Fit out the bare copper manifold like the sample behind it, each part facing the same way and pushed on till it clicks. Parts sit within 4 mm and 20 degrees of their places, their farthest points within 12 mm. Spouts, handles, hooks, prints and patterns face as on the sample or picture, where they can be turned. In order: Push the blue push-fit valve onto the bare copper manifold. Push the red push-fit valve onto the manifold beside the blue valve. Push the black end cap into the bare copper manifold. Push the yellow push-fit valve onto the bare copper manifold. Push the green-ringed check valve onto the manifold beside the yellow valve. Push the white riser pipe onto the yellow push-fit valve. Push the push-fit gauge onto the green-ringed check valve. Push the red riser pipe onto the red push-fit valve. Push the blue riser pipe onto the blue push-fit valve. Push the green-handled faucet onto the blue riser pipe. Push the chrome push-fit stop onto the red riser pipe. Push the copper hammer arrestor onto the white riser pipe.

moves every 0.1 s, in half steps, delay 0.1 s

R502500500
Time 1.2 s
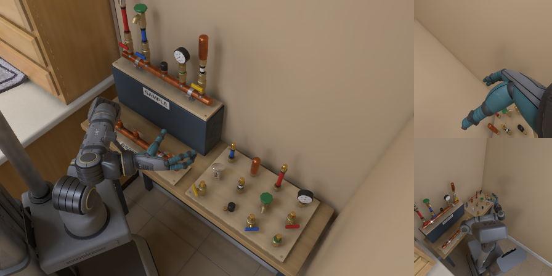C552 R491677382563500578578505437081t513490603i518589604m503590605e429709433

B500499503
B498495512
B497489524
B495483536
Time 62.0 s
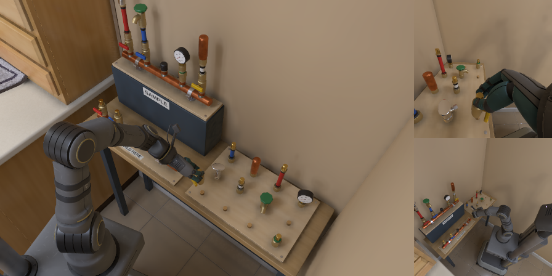C552 R504743406554577533552500415010t512527604i518548606m503550605e434658364

R436450558496456503500
R433464563496456503500
R430474567496456503500
R425484571496458503500
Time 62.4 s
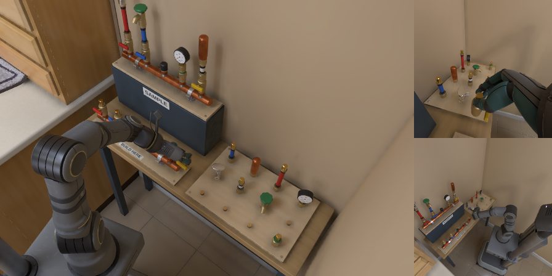C552 R491734418541579546575499434009t512527604i519547605m503549605e432654351

R425496571496462503500
R438514556496474503500t504513496
R461528537498486502500
R479526519
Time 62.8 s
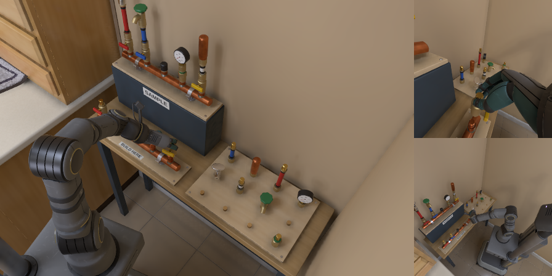C552 R479736428531581550586499448009t513526604i519547605m503549604e430654354

R493514507
hold
hold
hold
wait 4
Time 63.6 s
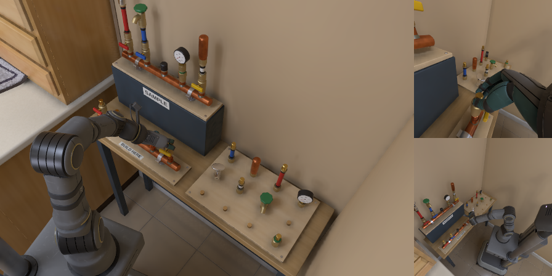C552 R478738429531581551586500449009t513526604i519547605m503549604e430655355

R504500501496506501500
R503504504491518504500
R503510505489522506500
R501512506
R500514502
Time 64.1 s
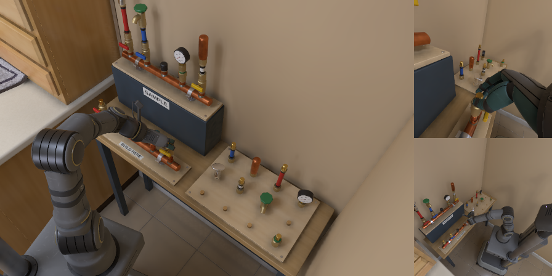C552 R478739430533583545582499442009t513526604i519547605m503549604e430656359

R500512500500502500500
R500514500
R502514500
R502514500
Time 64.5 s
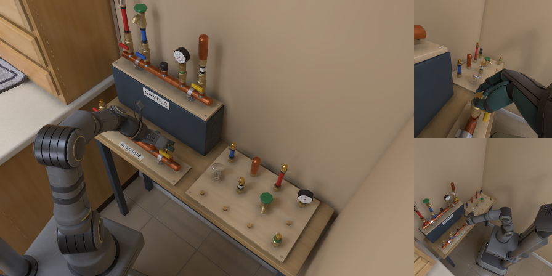C552 R478742430534584543580499440009t513526604i519547605m503549604e429657362

R502512500
R502512500
R502512500
R502510500
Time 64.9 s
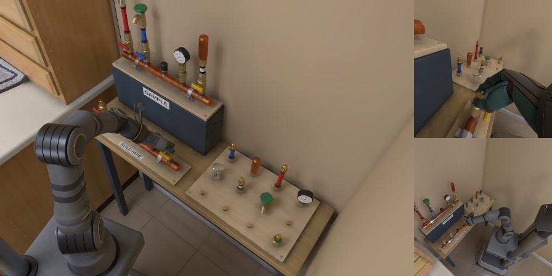C552 R478744430534584543580499440009t513526604i519547605m503549604e429658364

R500508500
R500506500
hold
hold
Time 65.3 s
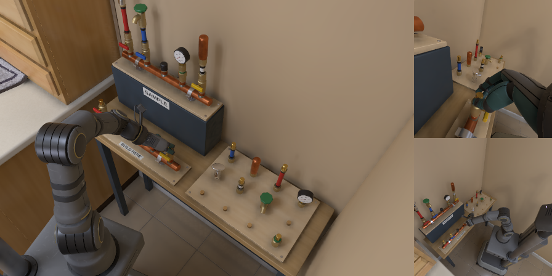C552 R478745430534584543580499440009t514527604i519547605m503549604e429658364

R502506502t503518494i498487495
R502510502t505531485i497478489m501492497
R502514502t507541474i497471482m501488494
R502520502t506541473i497471481
R502522502i497470481m500487494
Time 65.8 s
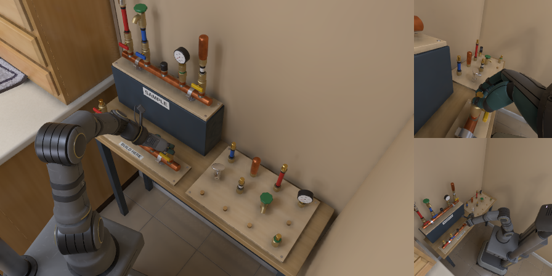C552 R478745430534583543580499440007t515528604i519547605m504549604e429658364

R502526502t505540474i497471482m500486494
R503528504
R503532504
R503500504
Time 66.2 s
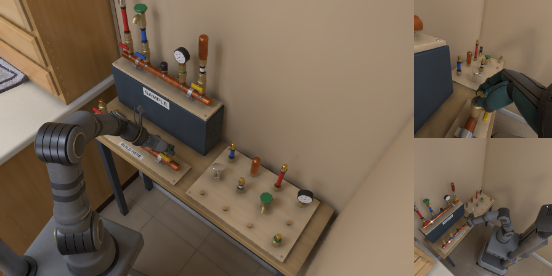C552 R478746429534583544580499440007t515528604i518547605m504549603e429658365

hold
hold
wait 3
R502498502
R502494502
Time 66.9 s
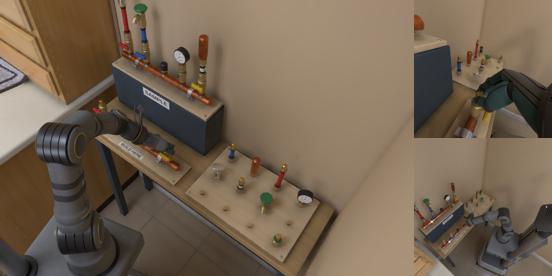C552 R478745430534584543580499440007t514528604i518547605m504549604e429658365

hold
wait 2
R502498500t503523490i498484493m500492496
R502500500t501500500i500499500m500499500
Rt500499500i500501500m500501500
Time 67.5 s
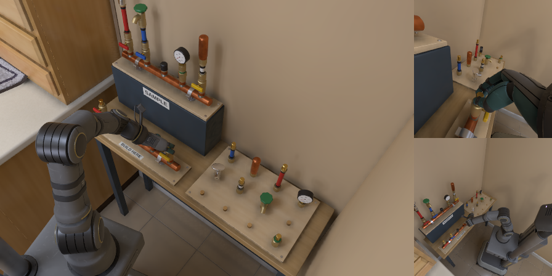C552 R478745430534584543580499440008t513528604i519547606m504549605e429658364

Rt500499500i499502500m500502500
Rt500499499i499502499m500503500
R502502500t500499499i500502499m500503500
Rt500496500i500508499m500507500
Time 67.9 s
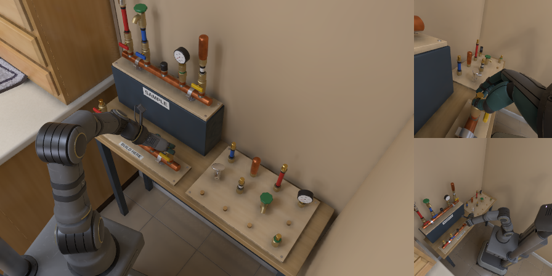C552 R478745430534584543580499440014t513525604i518550605m504552605e429658364

R499498496i500507500m500505500
R492480481t499495501i499508501m500507501
R486462462m500503501
R509460435502504500500
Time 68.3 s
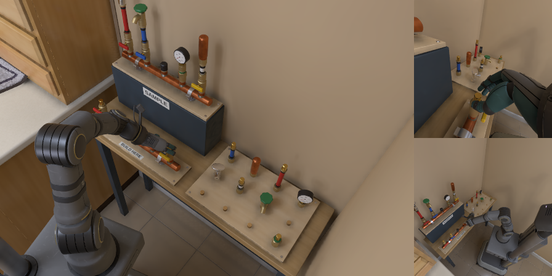C552 R477743428534584543580499440025t513520604i518558605m504559605e429657363

R544470414502510500500t500499500i500501500
R574488403502514498500
R589500404504516497500
R597508407504518497500
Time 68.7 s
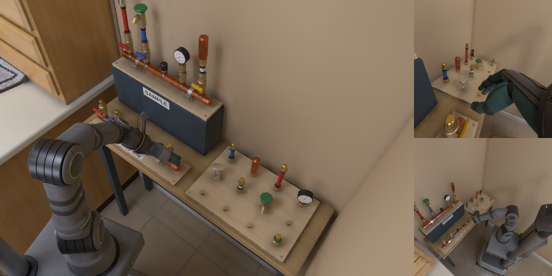C552 R485739414536583543577499436028t513519604i518560606m504559606e431654350

R600510408504520497500
R602512410503520495500
R600514412503520495500
R603516414505522495500
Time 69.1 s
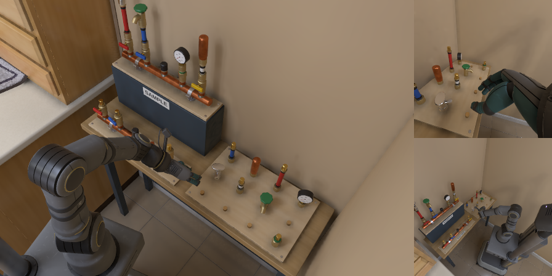C552 R502740397543581540569500427028t513519604i518560606m504559606e434653344

R603516414505522495500
R603516416505522495500
R603518416503520495500
R604518418503520495500
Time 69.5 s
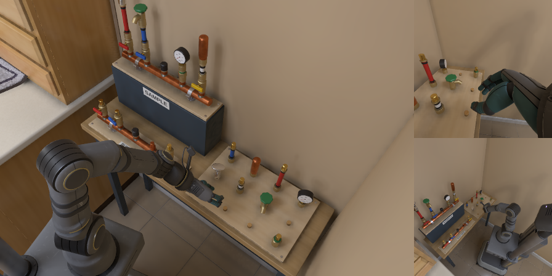C552 R520743382550579537559500419028t513519604i518560606m504559606e436654347

R606518417503520493500
R606520419503520493500
R606522421503520493500
R607526425501518496500e566546572
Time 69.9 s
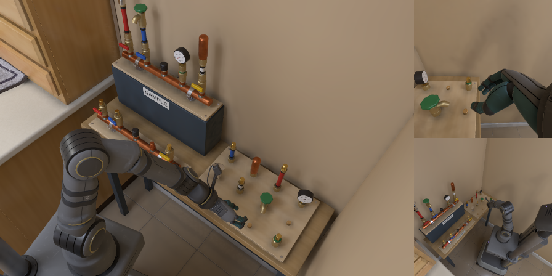C552 R539747367556576532549500413028t513519604i518560606m504559606e443657357

R604528432501516496500
R592530451501512496500
R573530469
R546522486
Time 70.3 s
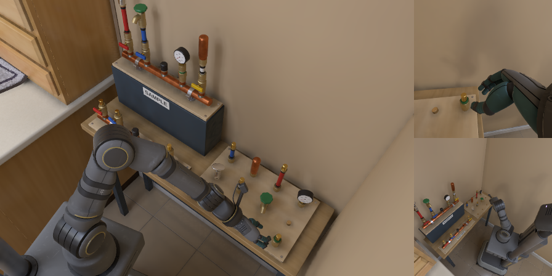C552 R556752356561575527541500409028t513519604i518560606m504559606e455665368

hold
hold
R501500504
hold
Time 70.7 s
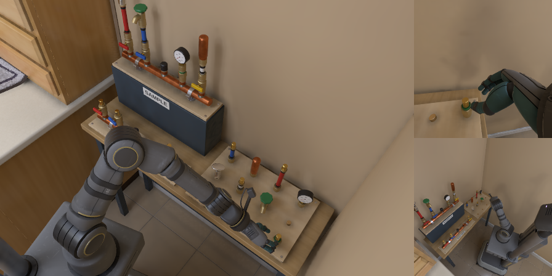C552 R560754354561574527540500408028t513519604i518560606m504559606e460669371

hold
hold
hold
R498498502
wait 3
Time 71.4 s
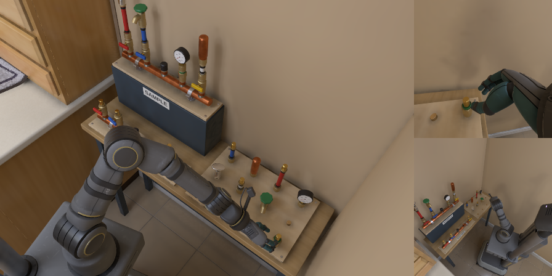C552 R560754355561574527540500408028t513519604i518560606m504559606e460669371

R509510504
R520522510500502500500
R531534514
R536540517t500503500i500496500m500496500
R532536516t500505500i500494500m500494500
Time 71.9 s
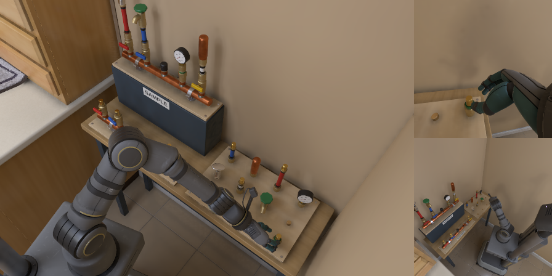C552 R563758356561574526539500408028t513519604i518560606m504559606e464674374

R525528513i500494499
R516516507t500504500i500493499m500494499
Rt500504500i500494500m500494500
Rm500495500
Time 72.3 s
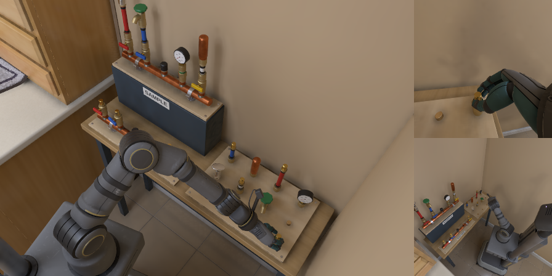C552 R567762358561574526539500408017t513524604i518553605m504553605e467678375

Rt500499500i500495500m499500500
Rt500504499i500497499m500498499
Rt501510497i500495497m500497498
Rt501513496i499495497m500496498
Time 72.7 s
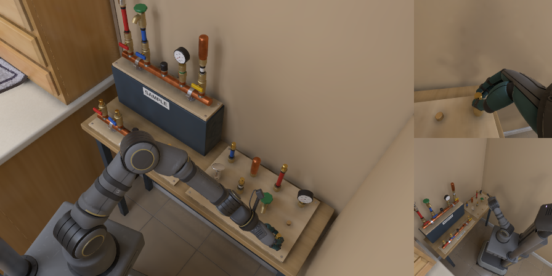C552 R568762358562574526539500408013t513524605i518549606m503550606e468678375

R500496502t501509497i499496498m500497498
R500478502t501508498m500496498
R496454503
R482428514i500495498
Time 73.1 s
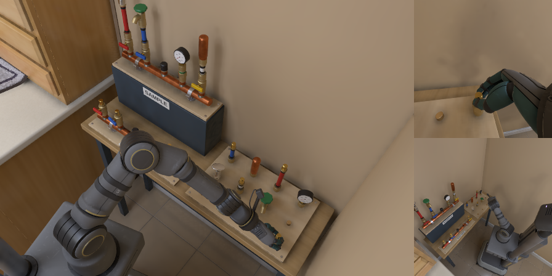C552 R568761358561574526539500408012t513526604i517550605m503551605e467676373

R463410528500496500500
R440410547t501510497i500493498
R423420561500494502500t501511497
R410432569500494502500t501512497i500492498m500496499
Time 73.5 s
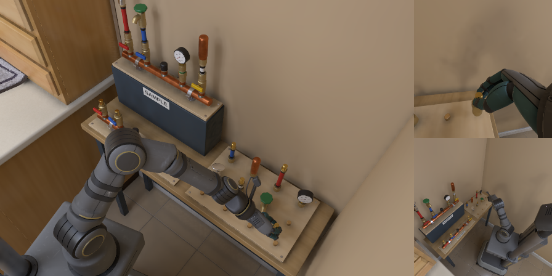C552 R561746364561574527541500409011t513527604i517550605m503549605e456664365

R403442575498492502500t501512496
R401450577498492502500i500491497
R400454580498494502500
R398458580498494502500
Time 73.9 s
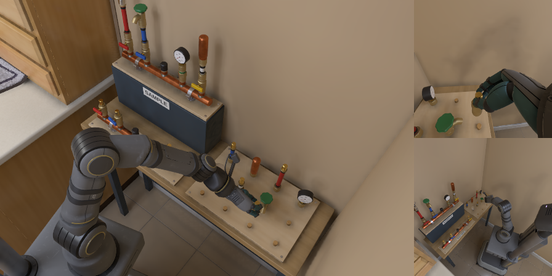C552 R546737375559575529545500410010t513527604i518550605m503549605e447658359

R398460580498494502500
R398464580498492502500
R396466582498492502500
R396468582498492502500
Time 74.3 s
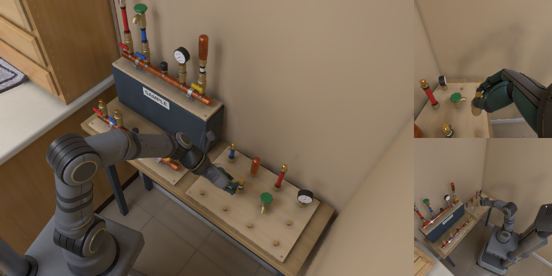C552 R528730389557576531548500412010t513527604i519550605m503549605e438655352

R396470582498492502500
R396472582500492502500
R394474583501492504500
R394476583499492504500
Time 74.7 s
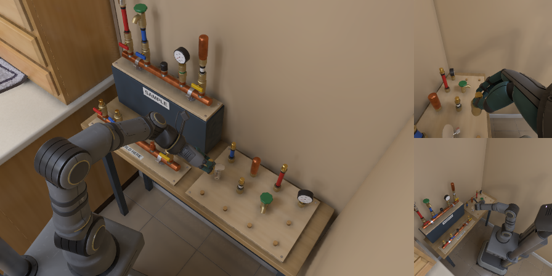C552 R510725403555577533552500415010t513527604i519550605m503549605e435654349

R395478585498492502500
R395484585498492502500
R394488583498492502500
R394496583498492502500
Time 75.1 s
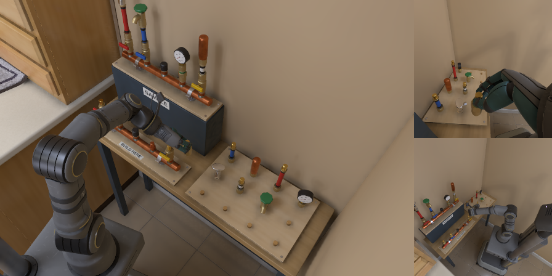C552 R492721418552578535556500417010t513527604i519550605m503549605e433654353

R396504582
R398522580500494502500
R405540576500494502500
R421568563500492502500
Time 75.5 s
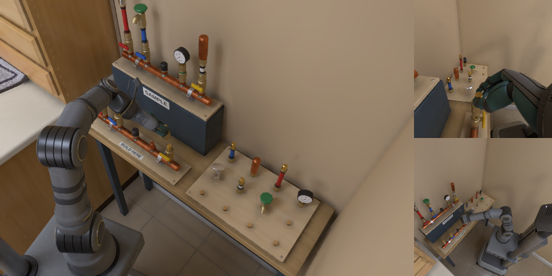C552 R473721432550578536559500419010t513527604i519550605m503549605e430657363

R442586547
R465586528e482530551
R484570513500498502500e485522536
R496544503t502512497i498490497
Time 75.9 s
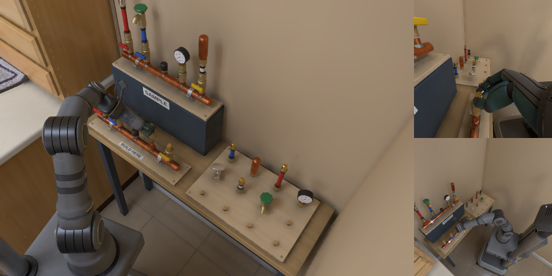C552 R461735442548579538562500421010t513527604i519550605m503549605e427663374

hold
hold
hold
hold
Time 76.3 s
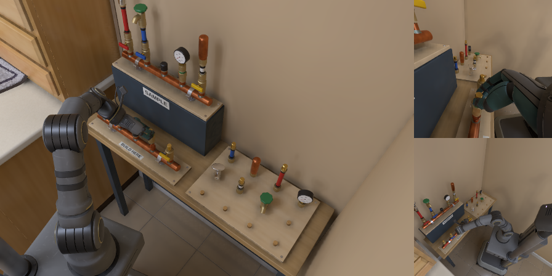C552 R461740442548579538562500422010t513527604i517549606m503548605e426664377

hold
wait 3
R502500500497500496500
R502504500494500493500
R500508500494500491500
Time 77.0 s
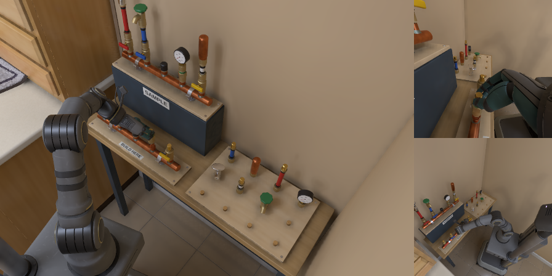C552 R461740442548579538562500422010t513527604i517549606m503548605e426665377

R500512502
R500514500
R502514500
R502514500t501512496i500490496m501498500
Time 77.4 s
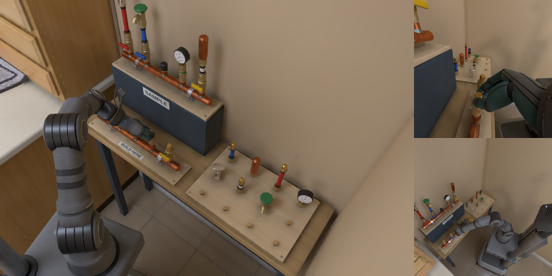C552 R461742442551578536562495422010t513527604i517549606m503548605e425666379

R502514500
R502514500
R502512500
R502512500
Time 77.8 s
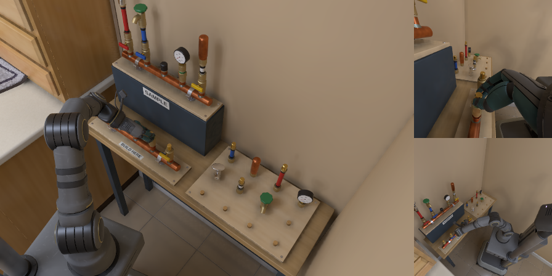C552 R461745442551578536562495422010t513527604i517549605m504549605e425667380

R502512500
R502510500
R502508500
R502506500
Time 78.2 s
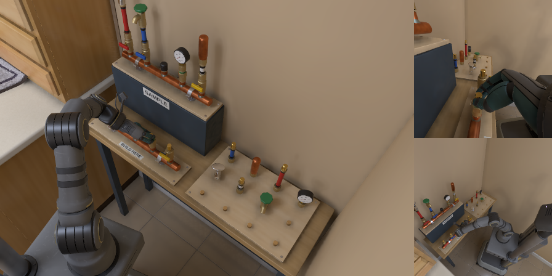C552 R461747442551578536562495422010t513527604i517549605m504549605e425668381

hold
hold
Rt501517494i499488495m500497499
R502510502t503530485i499479489m500492496
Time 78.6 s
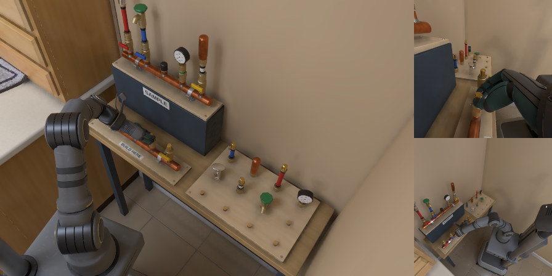C552 R461747442551578536562495422010t513527604i517549605m504548605e425668381

R502514502t505540474i499472482m500487493
R502520502t505540474i499472482
R502524502t505540474i498471482m501486493
R501526504t506540474i498472484m502485493
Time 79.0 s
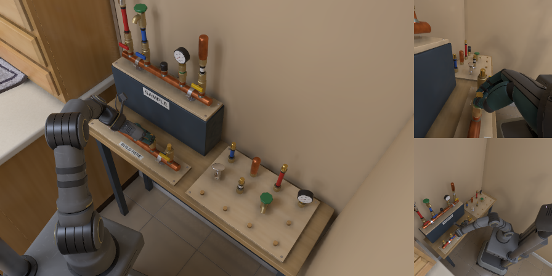C552 R461748442552577536562495422008t513528604i517548605m502548604e425668382

R500530502
R503532504
R503502504498500500500
R503500504498500502500
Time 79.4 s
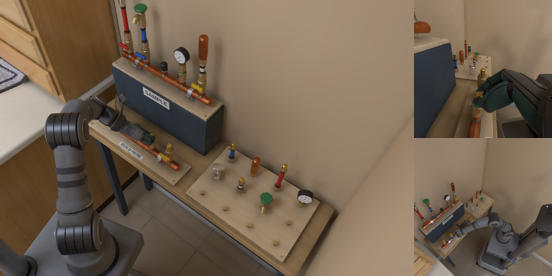C552 R461748442552577536562495422008t514527604i518548605m503548604e425669382

hold
hold
hold
hold
R502498500
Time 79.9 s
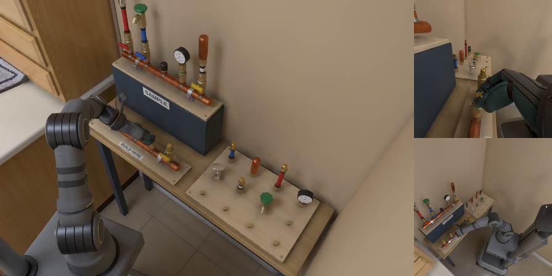C552 R461747442551578536562495422008t513528604i518548605m503548604e425668382

R502494500
hold
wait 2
R502498500t503523490i499485493m501492496
R502500500t501500500i500499500m500499500
